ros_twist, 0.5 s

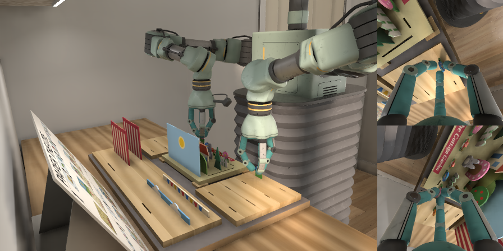R 366 -80 93, 3 0 -100, 100 0 3, 2, tips 0 -10 147, 7 5 146, -7 5 146. L 355 179 63, 0 -1 -100, -100 0 0, 15, tips 0 16 146, 13 -8 146, -13 -8 146. Base. Camera 878 736 408, -47 -83 -28, -86 50 -4

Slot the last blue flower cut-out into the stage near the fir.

right_twist: {linear: {x: -0.006, y: 0.001, z: -0.015}, angular: {x: 0.00, y: 0.00, z: 0.00}}
right_gripper: {position: 0.000}
right_thumb: {thumb_x: 0.000, thumb_y: 0.000, thumb_z: 0.000}
right_index: {index_x: 0.000, index_y: 0.000, index_z: 0.000}
right_middle: {middle_x: 0.000, middle_y: 0.000, middle_z: 0.000}
left_twist: {linear: {x: 0.000, y: 0.000, z: 0.000}, angular: {x: 0.00, y: 0.00, z: 0.00}}
left_gripper: {position: 0.015}
left_thumb: {thumb_x: 0.000, thumb_y: 0.000, thumb_z: 0.000}
left_index: {index_x: 0.000, index_y: 0.000, index_z: 0.000}
left_middle: {middle_x: 0.000, middle_y: 0.000, middle_z: 0.000}
cmd_vel: {linear: {x: 0.000, y: 0.000}, angular: {z: 0.000}}
